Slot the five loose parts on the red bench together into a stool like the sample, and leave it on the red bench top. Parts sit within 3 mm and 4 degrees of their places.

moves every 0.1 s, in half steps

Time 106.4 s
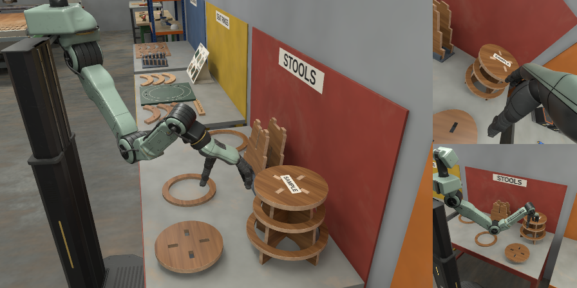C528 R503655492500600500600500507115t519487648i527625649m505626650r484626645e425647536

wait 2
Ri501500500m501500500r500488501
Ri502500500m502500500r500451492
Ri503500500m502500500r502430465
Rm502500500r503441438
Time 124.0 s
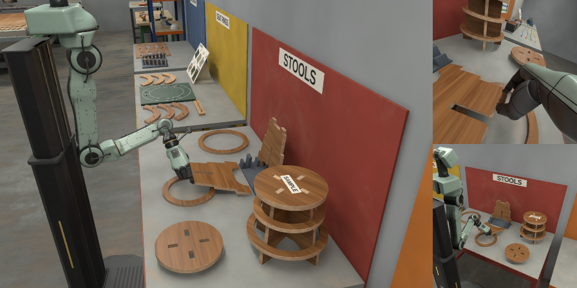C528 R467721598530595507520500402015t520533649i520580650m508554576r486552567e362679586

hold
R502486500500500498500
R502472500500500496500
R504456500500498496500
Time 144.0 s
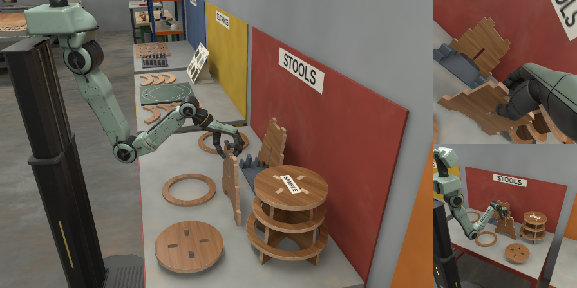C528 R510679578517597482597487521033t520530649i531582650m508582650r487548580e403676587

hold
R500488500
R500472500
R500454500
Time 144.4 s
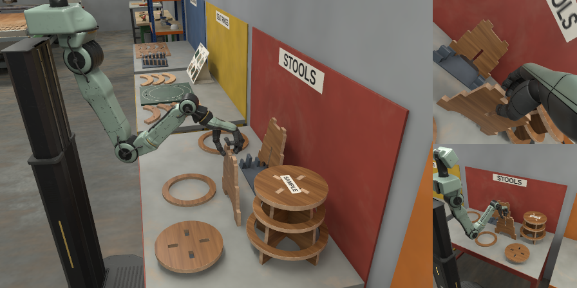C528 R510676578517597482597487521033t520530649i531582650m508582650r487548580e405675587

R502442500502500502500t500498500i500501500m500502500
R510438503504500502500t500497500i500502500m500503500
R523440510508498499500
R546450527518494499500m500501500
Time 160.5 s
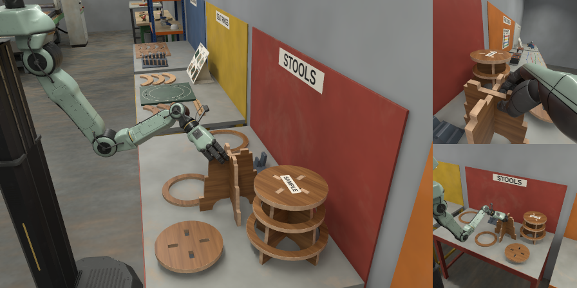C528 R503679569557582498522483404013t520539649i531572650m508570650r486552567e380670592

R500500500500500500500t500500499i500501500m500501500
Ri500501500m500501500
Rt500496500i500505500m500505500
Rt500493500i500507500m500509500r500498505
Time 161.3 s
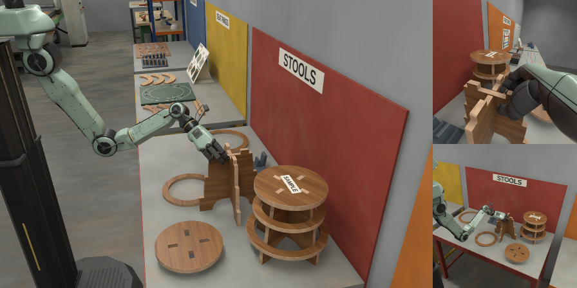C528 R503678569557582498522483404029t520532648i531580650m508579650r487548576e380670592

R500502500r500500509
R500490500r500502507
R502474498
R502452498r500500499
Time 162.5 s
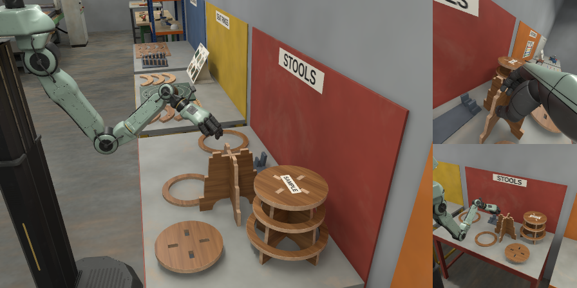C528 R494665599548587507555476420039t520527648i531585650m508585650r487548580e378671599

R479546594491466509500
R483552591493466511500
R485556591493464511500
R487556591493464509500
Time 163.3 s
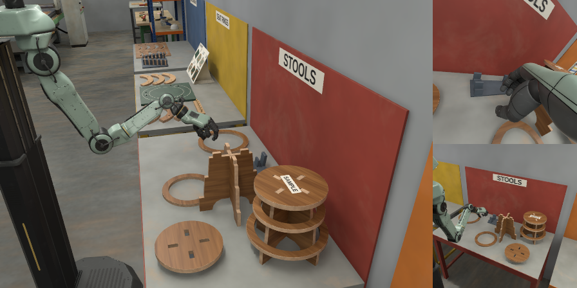C528 R487690640529595514590478463039t520527648i531585650m508585650r487548580e369674604

R487554593493466509500
R487554593493466509500
R487554593493466509500
R487554591493466511500
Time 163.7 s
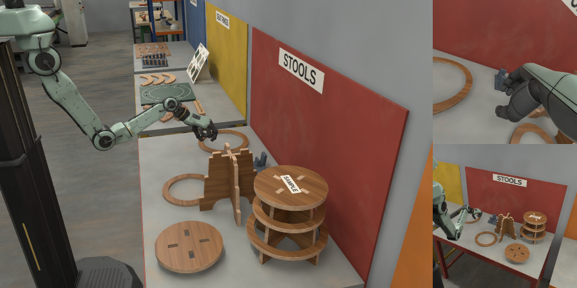C528 R484702661518597513598483489039t520527648i531585650m508585650r487548580e371672609

R487552593493466509500
R487554595493466509500
R487554593493466509500
R487552593493466509500
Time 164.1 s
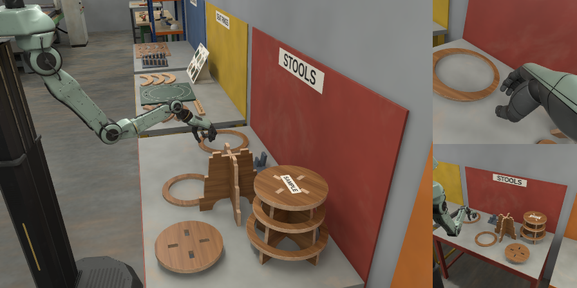C528 R480714682508599510598491516039t520527648i531585650m508585650r487548580e376668616

R487550593493466509500
R490546587493468509500
R489542577494472506500
R490534563496478504500
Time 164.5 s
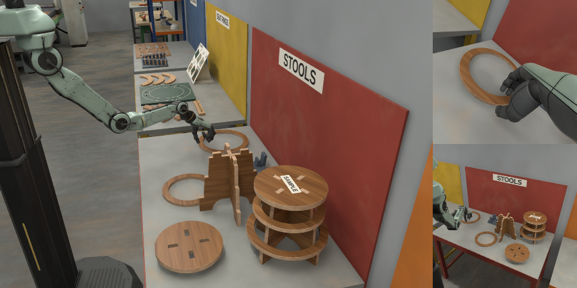C528 R477724700500600504592498539039t520527648i531585650m508585650r487548580e384660627

R494528551496482504500
R497518536498486504500
R498512522500492502500
R499506510
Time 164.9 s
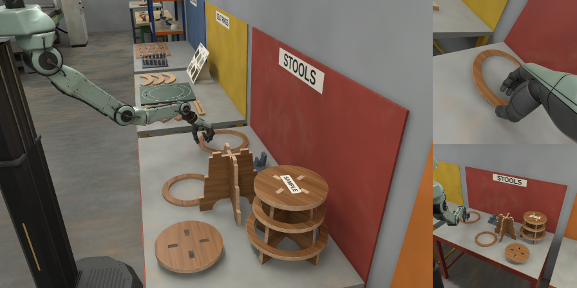C528 R476729707498600502588501547039t520527648i531585650m508585650r487548580e389654633

hold
R500498500500500500500
hold
R502500500
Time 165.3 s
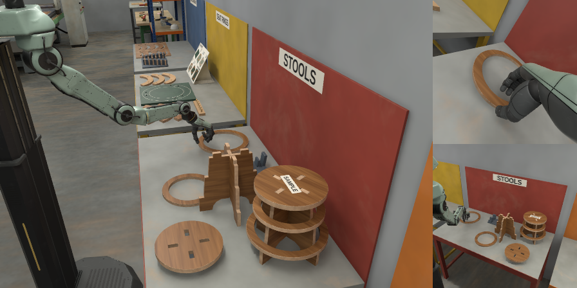C528 R476728708498600502588501547039t520527648i531585650m508585650r487548580e389653633

R502510498
R502518498502498500500
R502526500
R500530500500500500500
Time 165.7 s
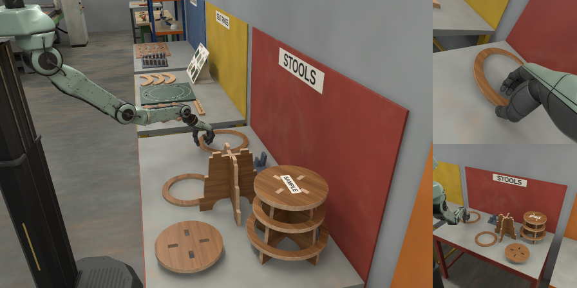C528 R477733707498600503588501548039t520527648i531585650m508585650r487548580e390652634

R498526500
R500518500t500501500i500499500m500498500
R500514500t500505500i500496500m500495500
R500512500
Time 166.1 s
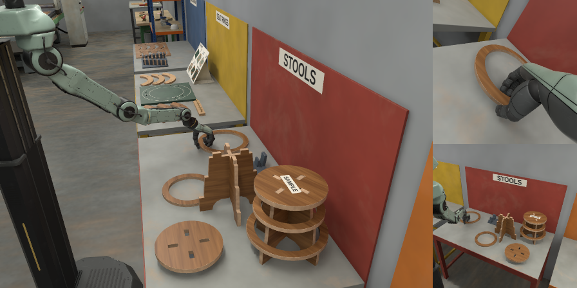C528 R477737708498600503588501547034t520530648i531583650m508582650r487548580e392650635

R498508498i500496500m500495500
Rt500498500i500496500m500496500
Ri500496500m500496500
Ri500496500m500496500
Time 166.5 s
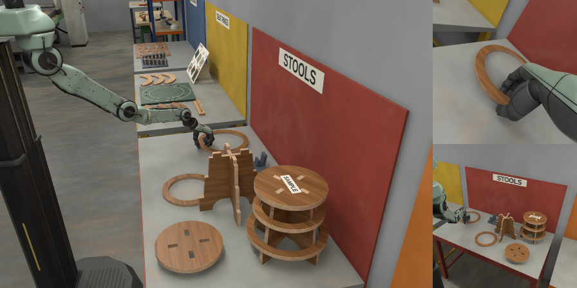C528 R477737708498600503588500547030t520530648i531578650m508578649r487548580e392650636

Ri500501500m500496500
Rt500500501i499500500m500501500
Rt501510498i499495499m499497499r500500498
Rt502521495i499490497m499492497r500500496
Rt502527492i499487496m499488495
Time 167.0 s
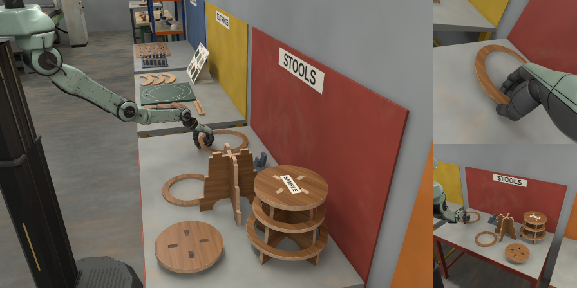C528 R477737708498600503588500547026t520532648i531577650m508577649r487549578e392650636

Rr500500496
Rt502526492i498487496m500488495r500500497
Rr500500497
R500504500m499488496r500500497
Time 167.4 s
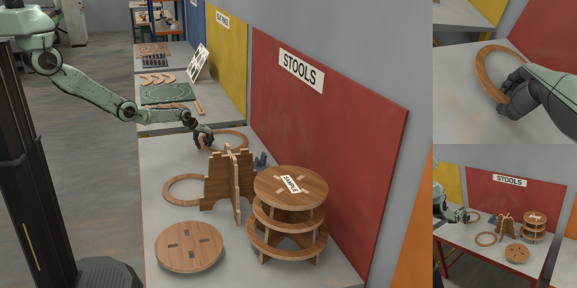C528 R477737708498600503588501547024t520533648i531576649m509576649r487549574e392650636

R500496500
R502484500r500501497
R502466498
R499456490502500498500r500501497
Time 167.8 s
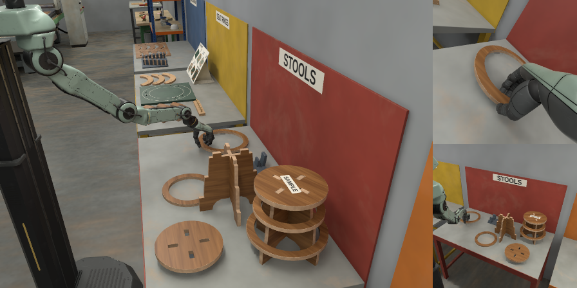C528 R477734707498600503588501547024t520533648i530577650m508577650r487549570e391652634

R488468469
R474488444t502524493i498486496m500486494r500501498
R467498430
R467498426r500502499
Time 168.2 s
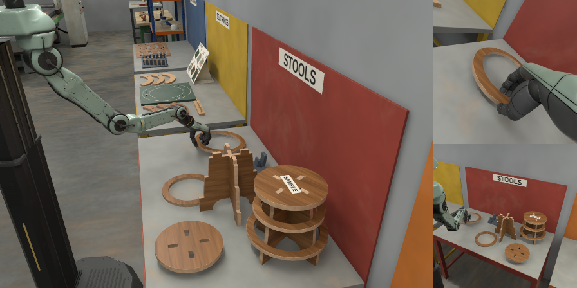C528 R472730697498600503588500547024t519534648i530577650m509578650r487550568e381663624

R467500426
R466500424
R464500424
R466500424
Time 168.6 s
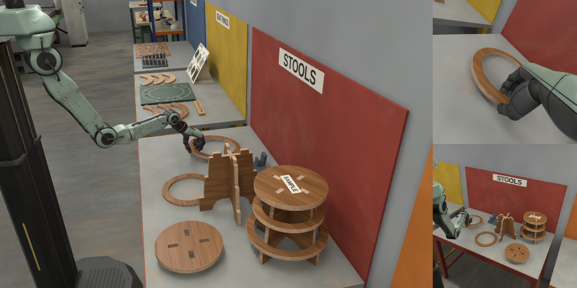C528 R465729682498600503588500547024t518534648i530576650m509578650r487552567e369672611

R467500426
R467500426t504524493m498485493
R464500424
R467500426
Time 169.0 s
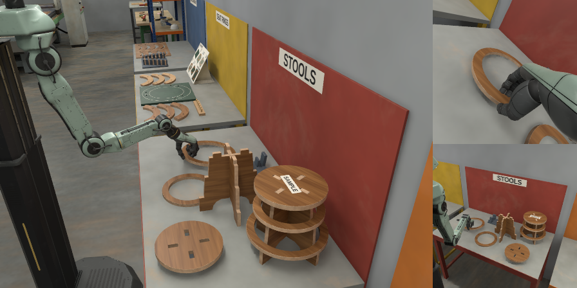C528 R457730666498600504588500547024t518534648i530576650m508578650r487552567e358677601

R469500430
R471500438
R476506452498500500500
R484514469496500498500t503518495i499489497m500489495
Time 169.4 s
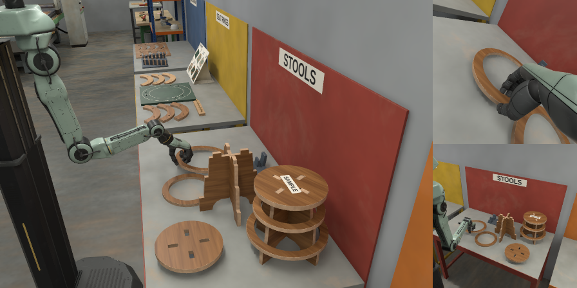C528 R450730650498600503588500547024t519534648i530577650m508577650r487552567e348679594

R491520485494500496500t501506499i500496499m500496499
R494520494494500496500t500499500i500501500m500501500
R498510500
R498504500i500501500m500501500
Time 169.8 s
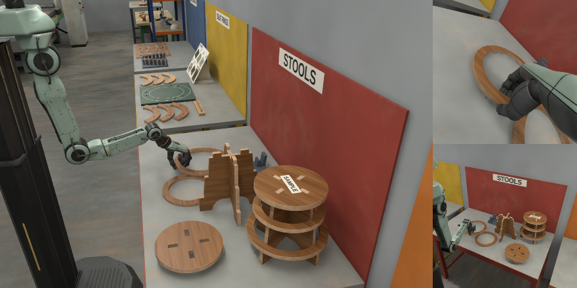C528 R448734648500600499588500548028t519531648i530578650m508579650r487552567e346680593

Rt500500499i500501500m500501500
Rt500498500i500503500m500503500
Rt500497500i500504500m499504500
Ri500503500m500502500
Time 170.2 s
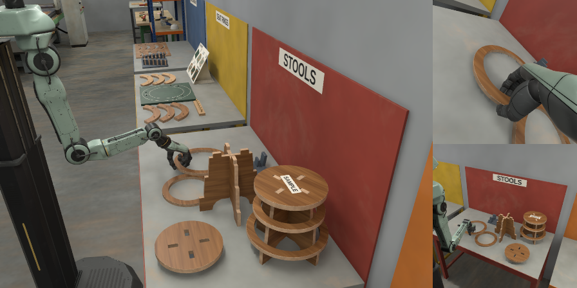C528 R448734648500600499588500548032t519530648i530581650m508582650r487552567e346680593

Rt501500501i500502500m500502500r500498505
Rm501500500r500496508
Rr500497509
R500502500500496500500r500499507
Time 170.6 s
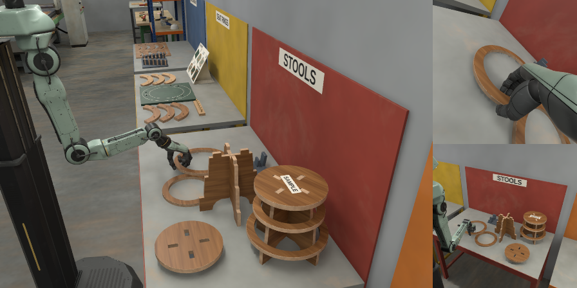C528 R448734648500600499588500548034t519530649i530583650m508583650r487548575e346680593

R500504500500494500500t500502500i501498500m500497500r500500505
R502504498500496500500t500506500i501494500m500494500
R502504498m500494500
R500502500t500501500i500494500m500494500
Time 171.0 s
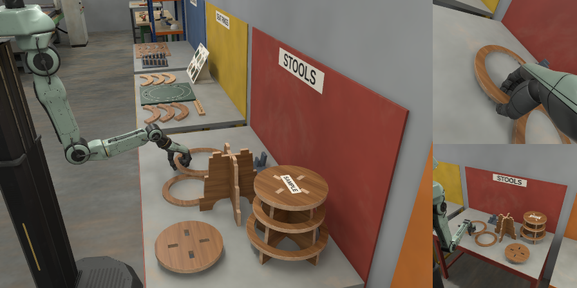C528 R448735648500600499586500550027t520532649i531579650m508579651r487548580e346680593

Rt500506498i499497499m500496498
Rt501517495i498492497m499492496r500501497
Rt503528491i498489496m499489494r500500496
R500496498502500498500t503530490i498487496m499487494
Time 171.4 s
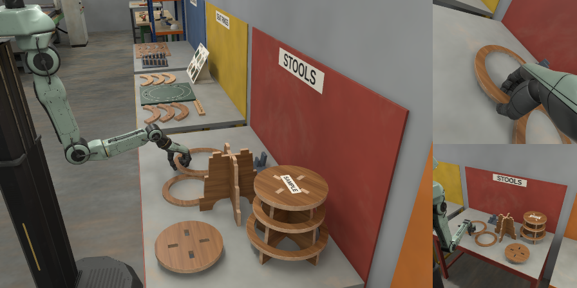C528 R448735648500600499586500550025t519533648i530577650m508577650r487549577e346680593

R500492498506500494500r500500497
R498488498509500491500t503528491r500500497
R496486498511500489500t503527491r500500497
R498484498511500487500m499485494r500501497
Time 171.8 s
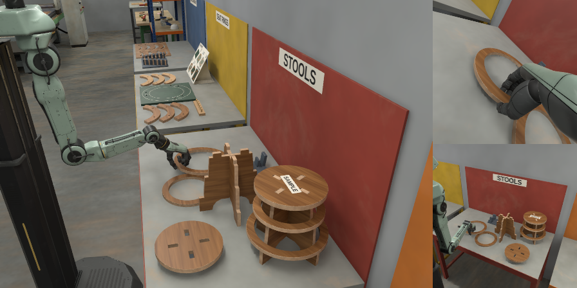C528 R448733648506600505586492550024t519535648i530578650m508578650r487549573e342680591

R498484496511500487500t503525492i499485495r500501497
R498488498511500489500
R498490498507500491500m499484493r500501497
R500492498504500494500
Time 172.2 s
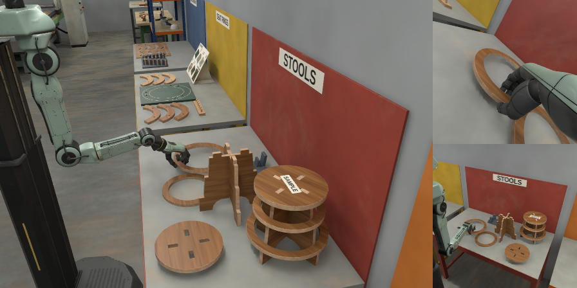C528 R448730648512599512585483549024t519536648i531578650m508579651r487550570e338680589

R500496500
Rr500501498
R500498500502500498500
hold
R500496500502500496500
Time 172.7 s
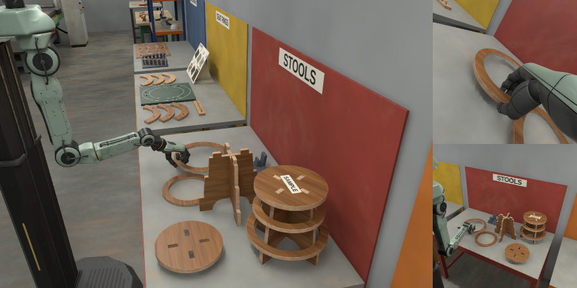C528 R448730648513598512585483549024t519536648i531578650m508579651r487551567e337680589

R502488498502502496500
R504474496502504498500
R508456493502510498500
R511440489502514498500
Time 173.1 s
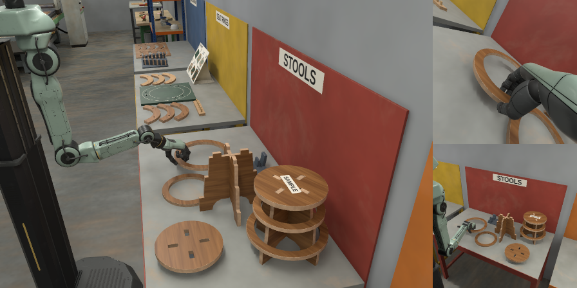C528 R449725647515598512587482546024t519536648i531578650m508579651r487551567e337680589

R515420487502516498500
R517406485500518498500
R519400483500522498500
R519398483500522498500
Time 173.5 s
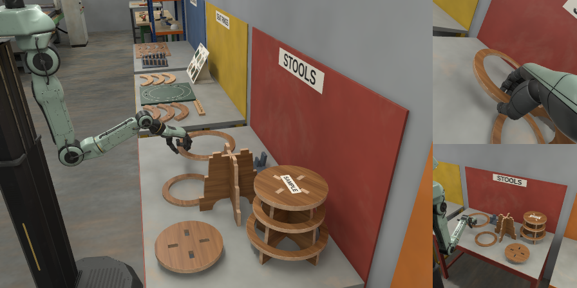C528 R453705643516598510593481533024t519536648i531578650m508579651r487551567e341680591

R521396484500522498500
R521396482500522500500
R521396480500522500500
R523396478500524498500
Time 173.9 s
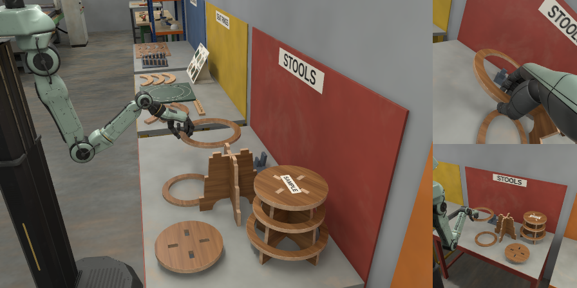C528 R457683639517598507597482516024t519536648i531578650m508579651r487551567e352679596

R524398472500526498500
R527402464498526498500t503524493i498484495m499483492
R533416452498530498500
R538430437500534500500
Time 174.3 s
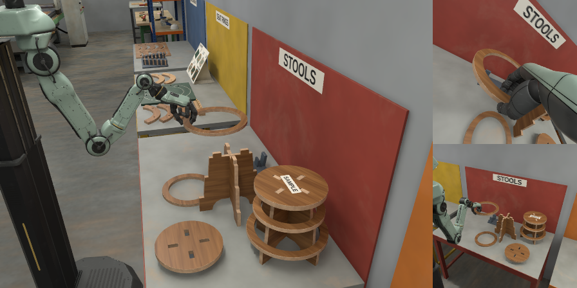C528 R463662630518598503598482496024t519535648i531578650m508579651r487551567e368674602

R542456421498534500500
R546480410498536498500
R545498407498536498500
R546508408498534498500
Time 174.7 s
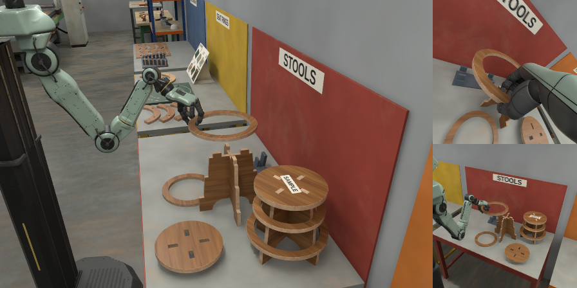C528 R473657611517599498594483469024t519535648i531578650m508579651r487551567e378670601

R540516419498532496500
R535518429498528496500
R530520444498524496500
R523522456498520498500
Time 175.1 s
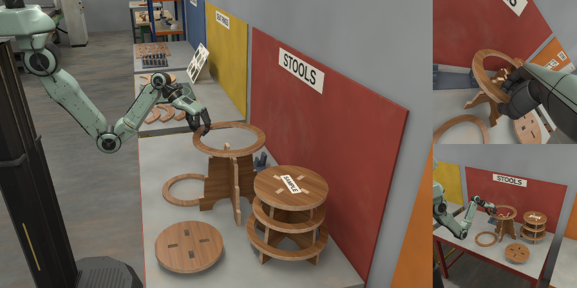C528 R480661595516599495585483450024t519535648i531578650m508579651r487551567e382669598

R516520469496514498500
R511514481496508496500
R505506492498504496500t505525493
R500500496
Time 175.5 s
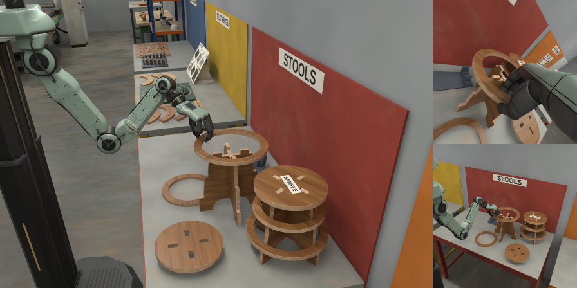C528 R483665590516599493581483444024t519535648i531578650m508579651r487551567e382669597

hold
hold
R500508500498502498500
R500522500
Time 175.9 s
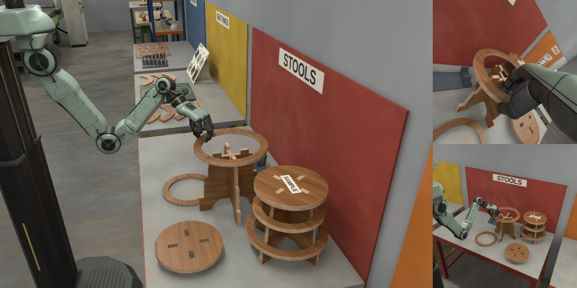C528 R483665590516598492580483443024t520535648i531578650m508578651r487551567e382669597

R500532500498502496500
R500538500498502496500
R500552500
R498566500
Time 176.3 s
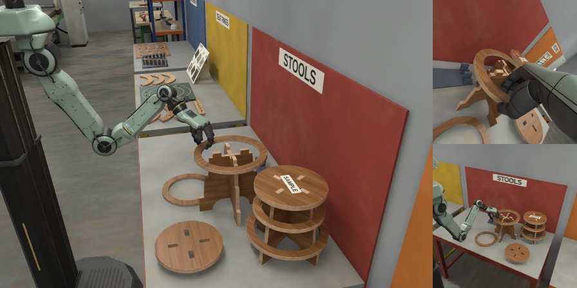C528 R483675590516598492580482442024t520535648i531578650m508578651r487551567e377672596

R498578500
R500584500
R498586500
R498586500
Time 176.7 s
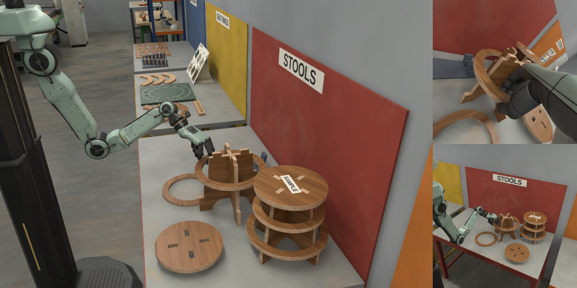C528 R483694590516598492580482442024t520535648i531578650m508578651r487551567e368675595

R498580500
R500572500
R500560500
R498546500t503525492
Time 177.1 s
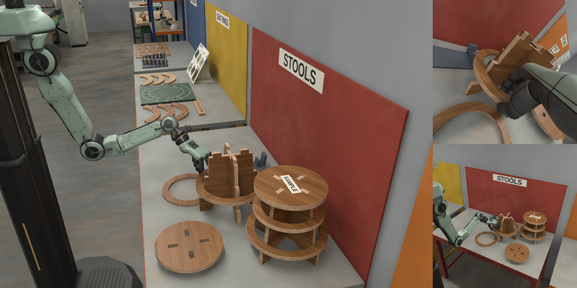C528 R483709590516598491580482442024t520535648i531578650m508578651r487551567e364676594

R498532498
R500522498500500498500
R500518500500500500500
R500516500500500502500
